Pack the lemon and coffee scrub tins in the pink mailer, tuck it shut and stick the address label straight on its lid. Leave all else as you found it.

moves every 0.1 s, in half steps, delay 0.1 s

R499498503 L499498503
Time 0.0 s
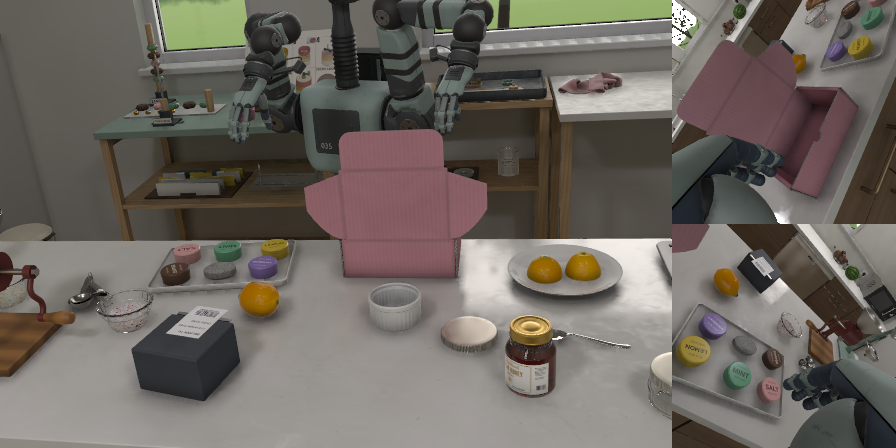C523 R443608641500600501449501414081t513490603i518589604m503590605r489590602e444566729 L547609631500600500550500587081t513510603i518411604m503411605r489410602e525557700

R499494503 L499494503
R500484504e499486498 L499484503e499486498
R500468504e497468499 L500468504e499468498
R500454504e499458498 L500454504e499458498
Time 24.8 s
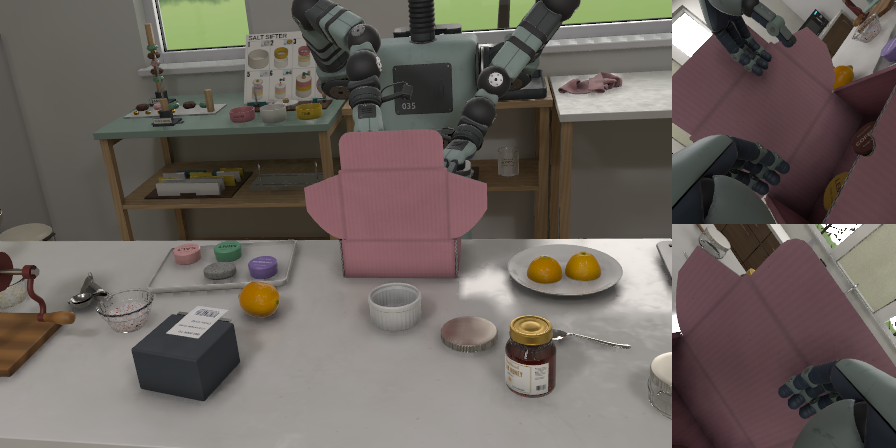C523 R507614585499599488497488401066t513500604i518579605m503579605r490579602e479550678 L539638597480593469551537578066t513500605i518421605m503421606r489421602e609555655

hold
hold
R501456502494506501500t500504500i500496500m500496500r500497500 Lt500497500i500503500m500503500r500503500
R503412503487514501500t500508500i500493500m500493500r500494500 Lt500493500i500507500m500507500r500506500
R504392505486518502500t500511500i500490500m500490500r500491500 Lt500490500i500509500m500510500r500509500
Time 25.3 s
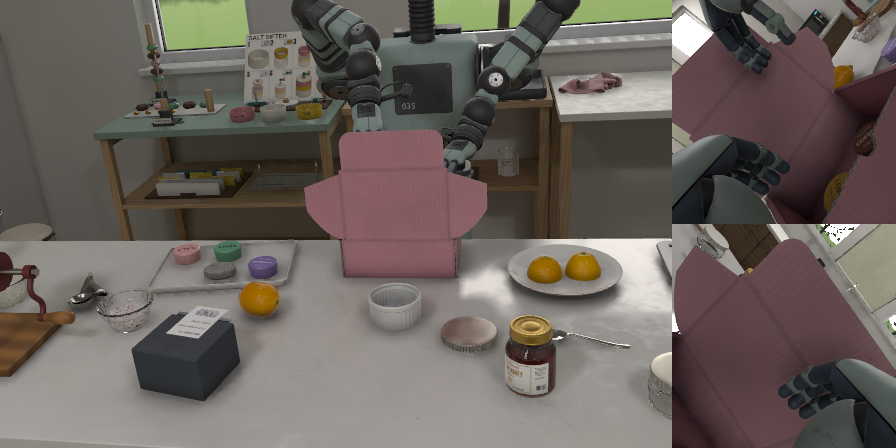C523 R506611585499599486496486401064t513501604i518578605m503578605r490579602e480549679 L539638597480593469551537578065t513500605i518422605m503422606r489422602e609555655

R504398498486518502500t500511500i500489500m500489500r500490500 Lt500489500i500510500m500511500r500510500
R496414471487514501500t500511500i500489500m500489500r500489500 Lt500489500i500511500m500511500r500511500
R488438442491512499500t500503500i500498500m500499500r500493500 Lt500491500i500505500m500505500r500505500
R483470425t500498500i500499500m500500501r500499500 Lt500497500i500505500m500505500r500505500
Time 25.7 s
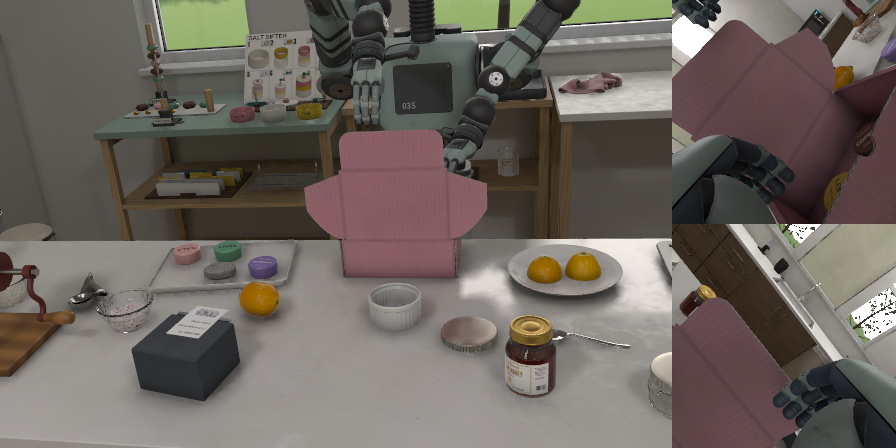C523 R507590582496597476484476404039t513514604i518565605m503565605r490567602e487544683 L539638598480593468551538578041t513488605i518434606m503435606r489434602e609555655

R481494419t499500500i500498500m500498500r500499500 Lt500497500i500503500
R486500441498500501500t500501500i500499500m500498500r500497500 Lt500497499i500504499m500503499
R496496476t500506499i500497499m500498499 Lt500499500i500501500m500501500
Rt500501500i500498500m500498500r500498500
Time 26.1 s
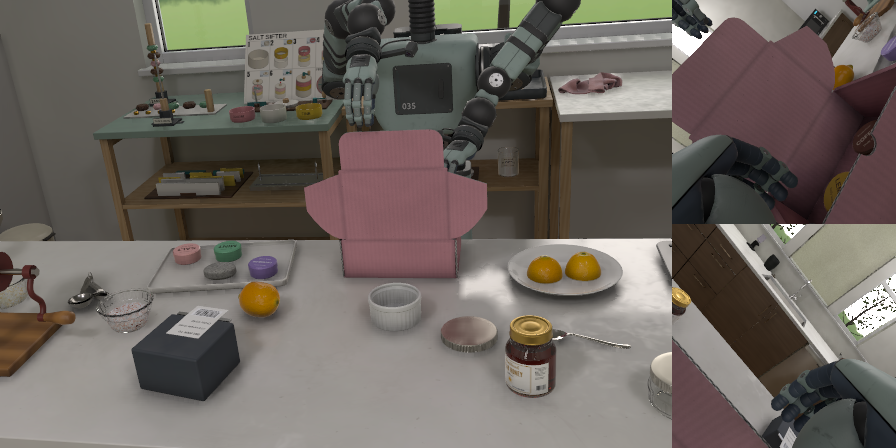C523 R504587566495597476481475405036t513514604i518563605m503563605r490563602e498557671 L539638597480593469551537578030t513482605i518439605m503439605r489438602e609555655

R498494510i500500501m500499500
Rt500505500i500498500m500498500
Rt500501500i500499500
Rt500503500i500497500
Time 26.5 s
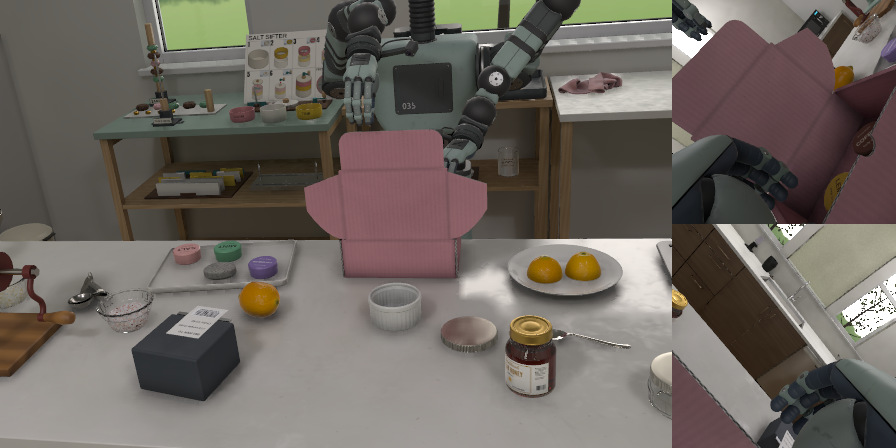C523 R504586566495597475481474405032t513517604i518561606m503562605r490561602e499558671 L539638597480593468551537578031t513482605i518439605m503439606r489438602e609555655

Rt500499500i500501500 L498500501
R497500503i500501500 L498500501
Ri500501500
hold
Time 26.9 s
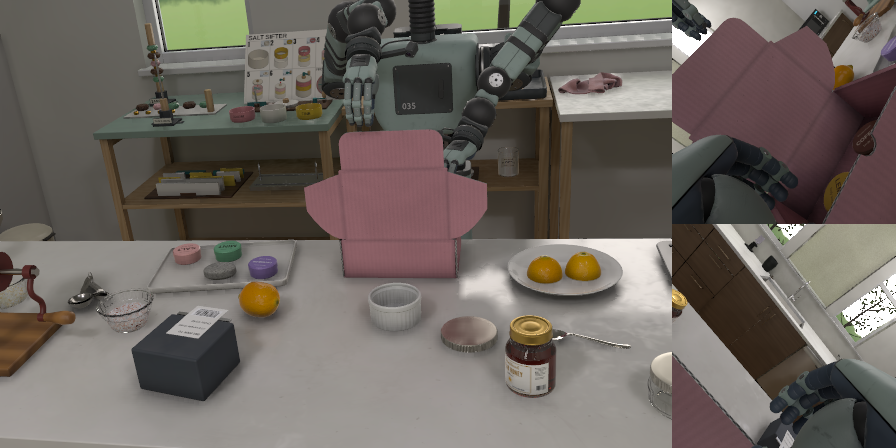C523 R503586565495597475481474405030t513518604i518561605m503561605r490561602e499558671 L539638597480593469551537578031t513483605i518439605m503439606r489438602e609555655

hold
R500516504t500502500i500498500m500498500r500497500 L494514501t500498500i500503500m500503500r500503500
R500530504t500501500i500499500m500499500 L487528501t500497500i500502500m500502500
R498534505t500506499i500496499m500499500 L485536500t500492498i500505499m500503499
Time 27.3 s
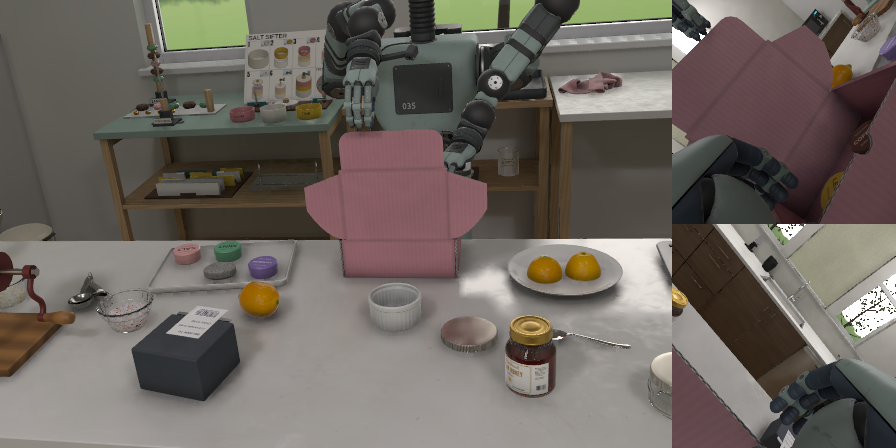C523 R504589565495597475481474405029t513518604i518560605m503560605r490560602e498558671 L538640597480593469551537578028t513482605i518441606m503441606r489440602e608556654

R495534504t500502500i500498500m500498500 L485534500t500498500i500501500m500501500
R498534505t500503500i500498500m500499500 L487534499r500501500
R498532505t500507498i500496499m500497499 L489532500
R500518504t500499500i500499500m500500501 L494520501
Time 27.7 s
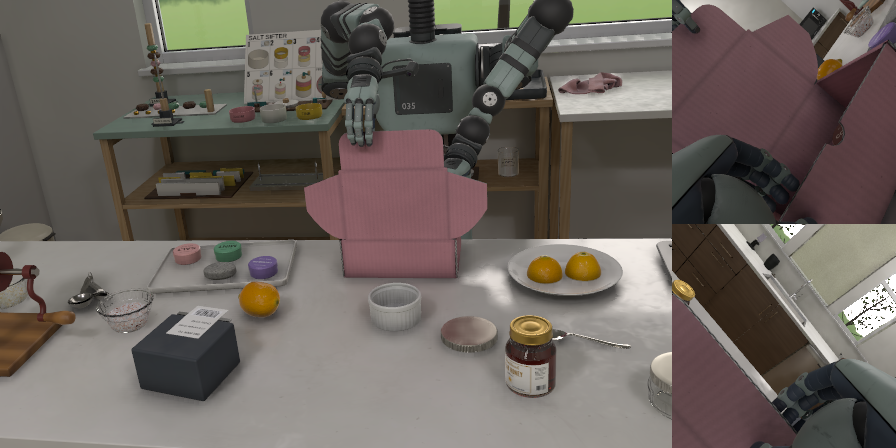C523 R503596565495597474481474405023t513522604i518557605m503558605r490558602e495557671 L535648596480593469551537578024t513479604i518442605m503442606r489442602e604560650

R500506504t500498501i500501501m500500501
hold
Ri500501500 L500498504
hold
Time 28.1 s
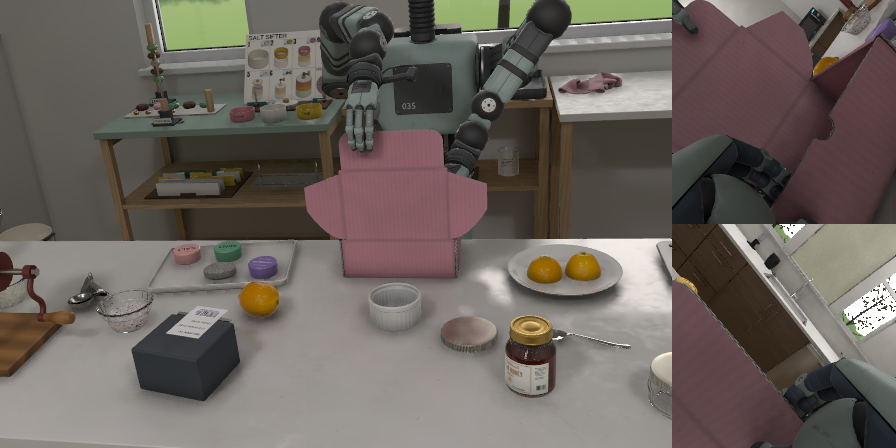C523 R503598565495597474481474405024t513521605i518557606m503558606r490558602e494557671 L535650596480593469551537578024t513479605i518442605m503442606r489442602e603562649

hold
L499498503
R498498505
hold
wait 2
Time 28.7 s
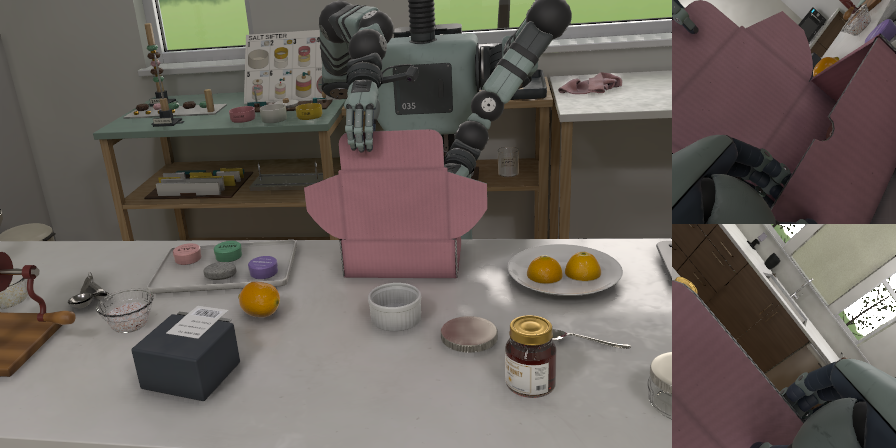C523 R503598566495597475481474405024t513521605i518557605m503558606r490558602e494557671 L535650596480593469551537578024t513479605i518442605m503442606r489442602e603562649

Rt500502500i500498500m500497500r500498500 L499498503t500498500i500502500m500502500r500502500
Rt500506500i500495500m500494500r500494500 Lt500495500i500506500m500506500r500506500
Rm500494499 Lt500495500
Rt500505500i500495500m500494499r500494500 Lt500495500i500506500m500506500r500506500
Rt500505500i500495500m500494500r500494500 Lt500500499i500506500m500506500r500506500
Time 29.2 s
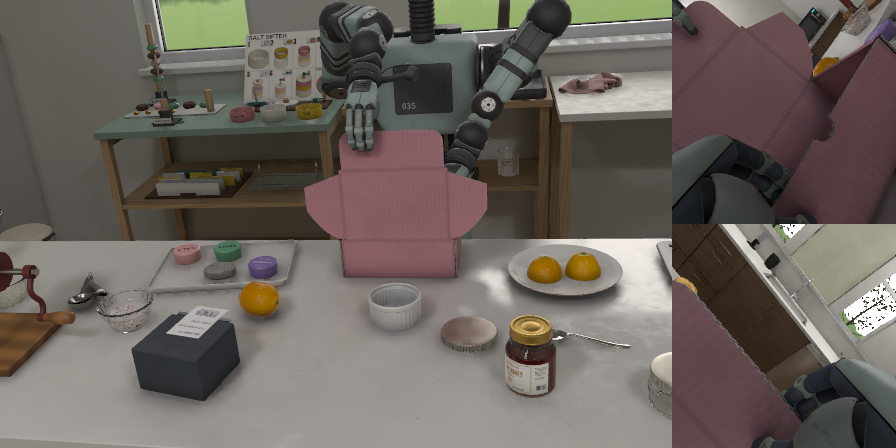C523 R503598566495597475481474405014t513526605i518553605m503552605r490553602e494557671 L534650596480593469551537578015t513475605i518447606m503448606r489447602e603562649

Rt500505500i500495500m500495500r500494500 Lt500501500i500506500m500506500r500506500
Rt500505500i500495500m500495500r500494500 Lt500501500i500506500m500506500r500506500
Rt500505500i500494500m500494500r500494500 L499498503i500506499m500506499r500506500
Rt500506500i500494500 Lt500495499i500503499m500502499
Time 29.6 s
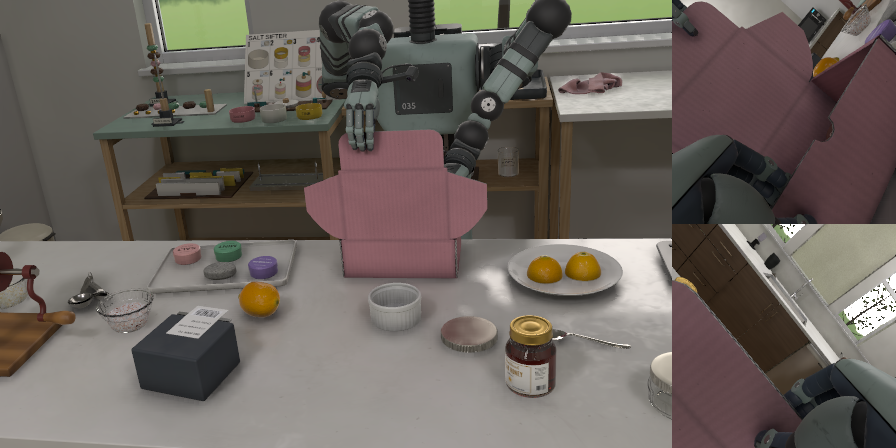C523 R503598566495597475481474405003t513531605i518547606m503546605r490546603e494557671 L534650596480593469551537578009t513476605i518454606m503455606r489455603e603562649

Rt500505498i500498499m500499499r500498499 Lt501487497i499506498m500503499
Rt501514495i499495497m500498498r500496498 Lt500498500i500499500
Rt502521490i499490494m500496496r501495498 Lt500493498i500504498r500504499
Rt503522490i499490494m500495497r501496498 Lt501487495i499509496m501503498
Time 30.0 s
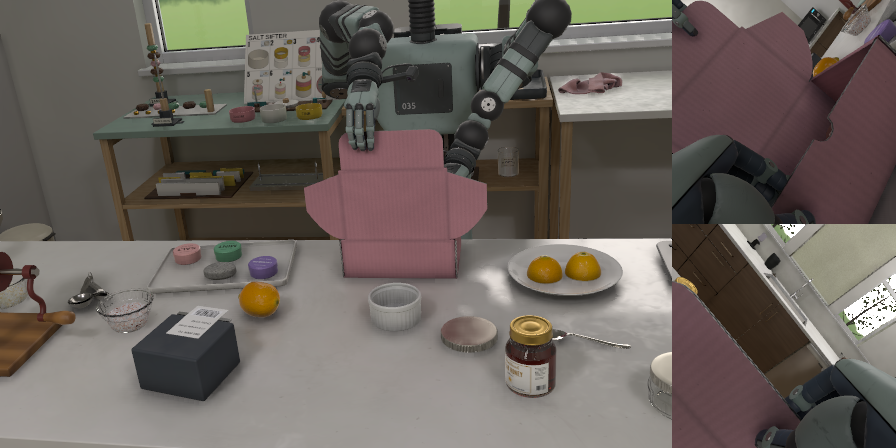C523 R503598566495597475481474405000t513532605i517544606m503545605r489545603e494557671 L535650596480593469551537578003t513473604i517456605m503458605r489458603e603562649

Rt503522490i499489495m501493497r501495498 Lt502480492i499513494m501504497
Lt502482493
Li499513495m500503499
Li497513494
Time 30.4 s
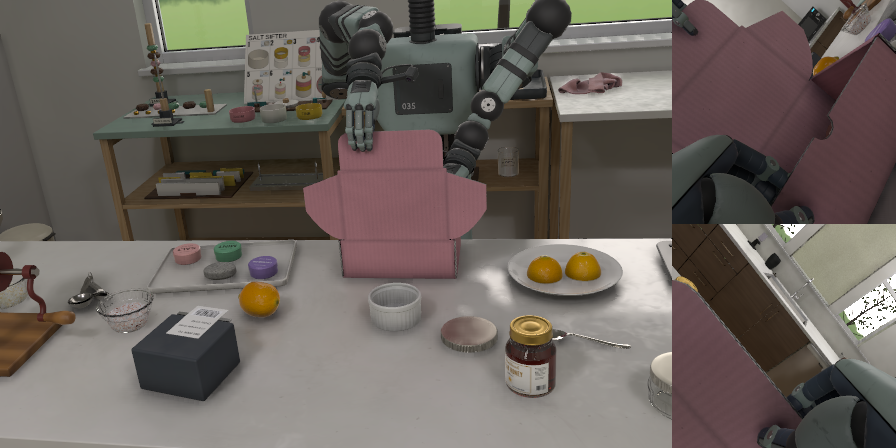C523 R503598566495597475481474405000t512534604i516544605m504544605r489545603e494557671 L535650596480593469551537578000t514470604i520457605m504461603r489461602e603562649

Lt499483493
hold
hold
R499500503484500503500
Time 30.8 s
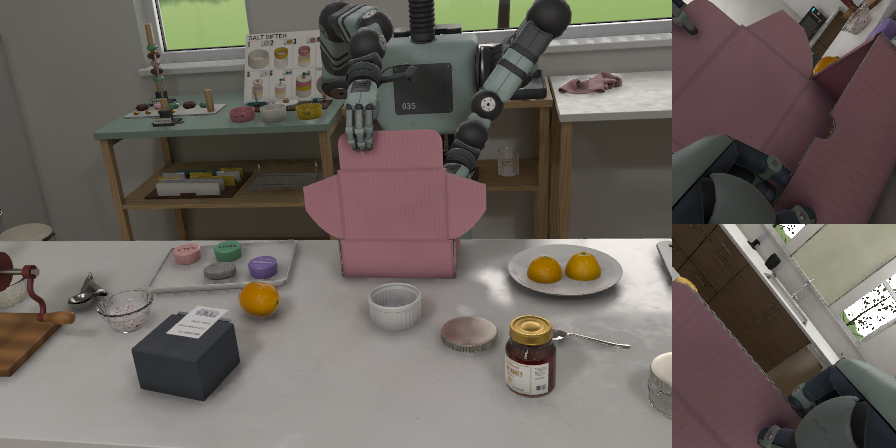C523 R503598566495597475481474405000t512534604i515544605m504544605r489545603e494557671 L535650596480593469550537578000t515471604i522458605m504462603r489462602e603562649

R500500504470500506500
R501500508464500507500
R501502508462502508500
R501502508462502508500
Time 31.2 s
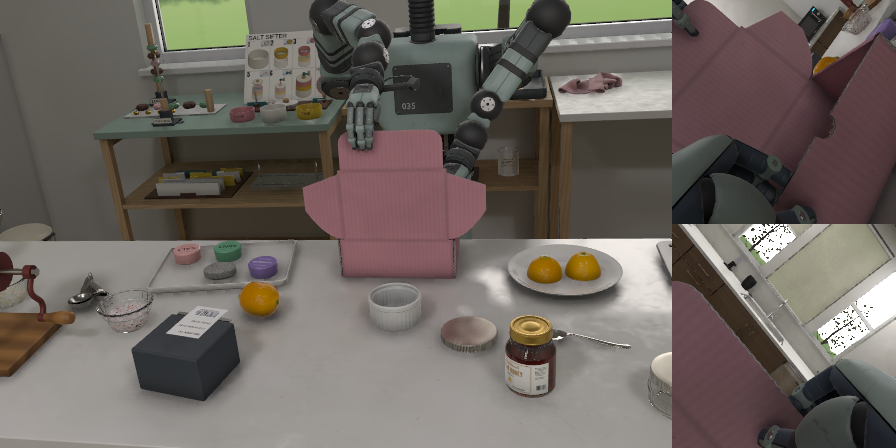C523 R503598566491589455483454413000t512534604i515544605m504544605r489545603e489553674 L534650596480593469550537578000t515471604i522458605m504462603r489462602e603562649

R501502508462500508500
R500504511461500506500
R498504512461500506500
R499504513462500508500 Li494513494
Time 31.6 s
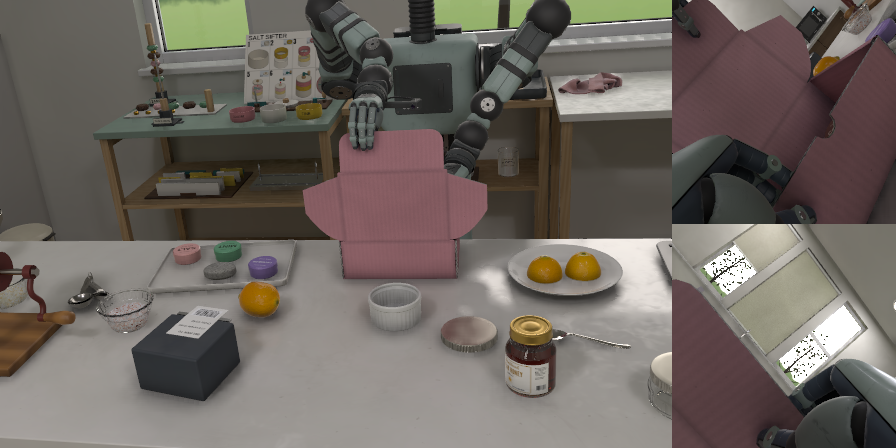C523 R503598567487573433486432428000t512533605i515544605m504544605r489545603e487551676 L534650596480593469550537578000t516471604i522457605m504462603r489462602e603562649

R501506513460502508500
R502508514462502508500 Li495515492
R502510519465502509500
R502512521470502506500r501493497
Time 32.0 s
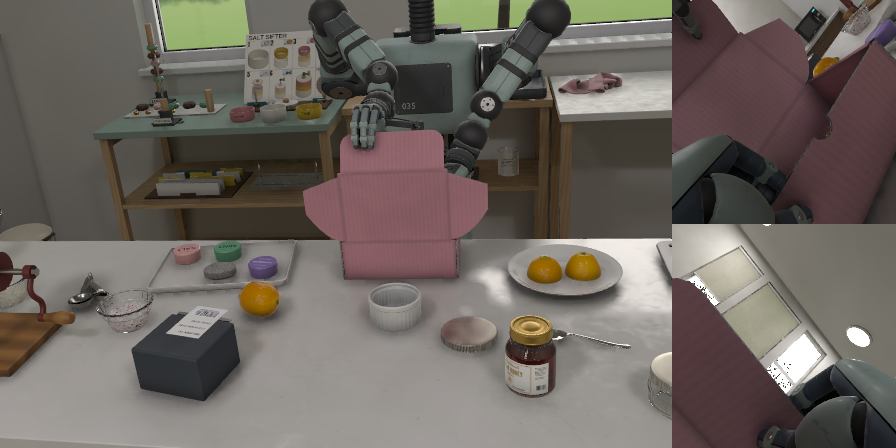C523 R504600569484553417490415448000t513533605i515544605m504544605r489545603e488554673 L534650596480593469551537578000t514470603i518457605m504461603r489462602e603562649

R502514521476500506500
R500516520484500504500
R501520517492502501500
R499524513500502500500 Lt499484494i498515493
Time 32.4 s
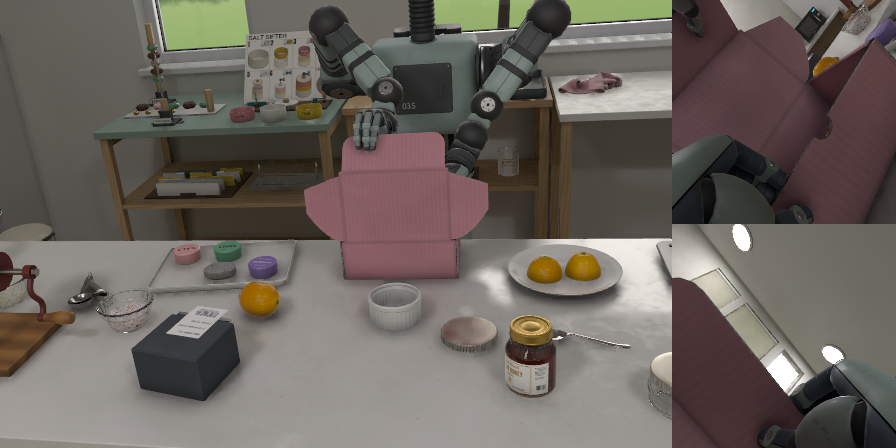C523 R505602573483540410493408461000t513534604i515544605m504544606r489545603e488559670 L534650596480593469551537578000t514470603i518457605m504461603r489462602e603562649

R498528512508502499500
R498528512514502496500t502520491m500492496r502492496
R498528510517502495500
hold
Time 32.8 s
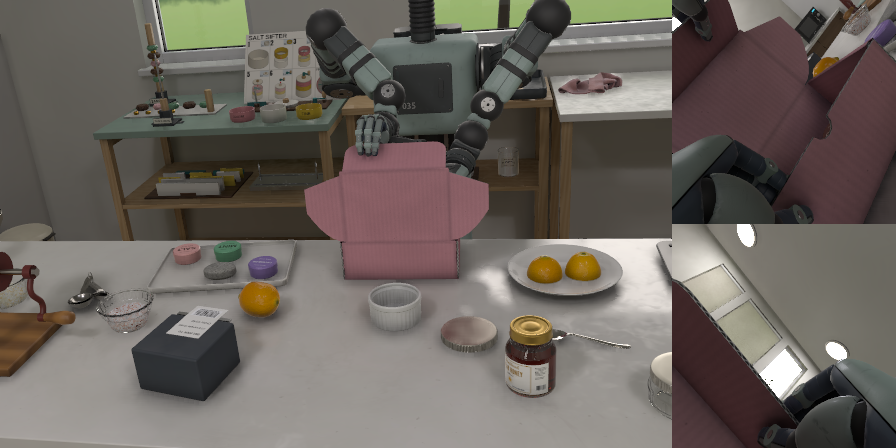C523 R505606575483544412491410456000t513534604i515544605m504545605r489544603e486560669 L534650596480593469551537578000t514470603i518456605m504461604r489462602e603562649

R496512502506500499500r501495498
hold
R496508502 Lt498485494m500503498
R497508503504502498500t501516494i501491497m500494498r500497498 Lt498489496i499512495m500502499
